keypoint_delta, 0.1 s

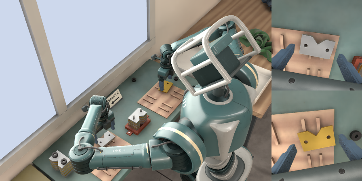R 113 1171 1245, 0 100 0, 50 0 87, 94. L -195 1159 899, 0 100 0, 69 0 72, 95. Base. Camera 1220, -3 70 71, 100 4 0

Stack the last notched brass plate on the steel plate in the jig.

R500514500501501501501501501 L500500500
